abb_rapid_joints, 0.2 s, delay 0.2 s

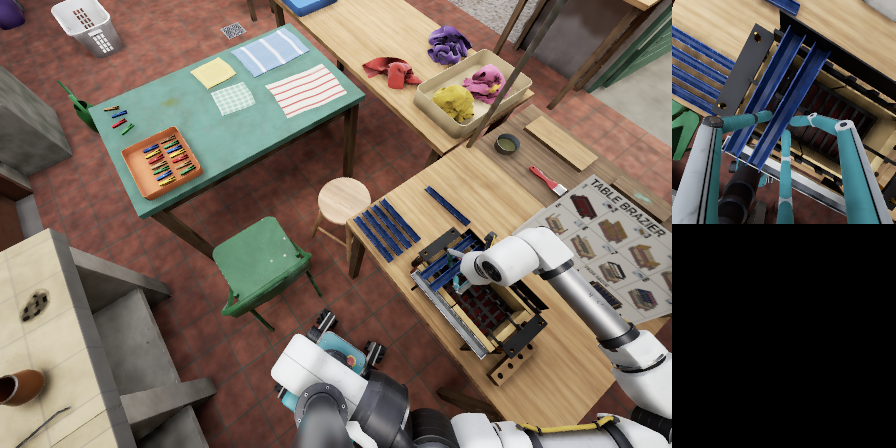R joints 116 56 -101 119 -86 83 -5, 470 -167 148, 19 3 -98, -37 -92 -10, 26, tips 0 -27 200, 11 10 197, -12 11 197. Torso joints 290. Base. Camera 102 24 972, 34 22 -91, 53 -85 -1
MoveAbsJ [116.1,55.5,-101.3,118.9,-85.9,83.3,-5.2], vmax, fine, tool0;
g_MoveTo 25.7;
Set_thumb [0.0,-26.6,199.6];
Set_index [11.0,10.4,197.1];
Set_middle [-11.9,10.6,197.1];
Set_torso [290.0];
Set_base [0.0,0.0,0.0];

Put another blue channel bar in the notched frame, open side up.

MoveAbsJ [116.1,55.5,-101.3,118.9,-85.9,83.3,-5.1], vmax, fine, tool0;
g_MoveTo 32.9;
Set_thumb [0.0,-30.1,199.5];
Set_index [14.6,11.3,197.6];
Set_middle [-15.5,11.5,197.6];
Set_base [0.1,0.0,0.0];
